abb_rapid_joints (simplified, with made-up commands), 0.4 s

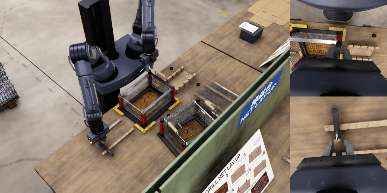R joints 24 34 -19 98 -8 37 -32, 393 -468 27, 0 1 -100, 0 100 1, 35. L joints -61 24 -21 122 -9 50 47, 289 20 169, 0 0 -100, 0 100 0, 26. Torso joints 531. Base. Camera 1244 -926 1430, -48 46 -75, 71 70 -4
T_ROB_R: MoveAbsJ [23.9,33.7,-18.6,98.3,-8.4,37.1,-32.0], v10, fine, tool0;
T_ROB_R: g_MoveTo 35.5;
T_ROB_L: MoveAbsJ [-61.3,23.6,-21.3,121.5,-8.8,49.8,47.0], v10, fine, tool0;
T_ROB_L: g_MoveTo 26.1;
Set_torso [531.0];
Set_base [0.0,0.0,0.0];

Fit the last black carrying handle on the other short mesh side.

T_ROB_R: MoveAbsJ [23.3,33.7,-19.1,98.3,-8.9,37.2,-31.5], v10, fine, tool0;
T_ROB_R: g_MoveTo 0.5;
T_ROB_L: MoveAbsJ [-61.2,23.6,-21.3,121.4,-8.8,50.0,46.8], v10, fine, tool0;
T_ROB_L: g_MoveTo 7.1;
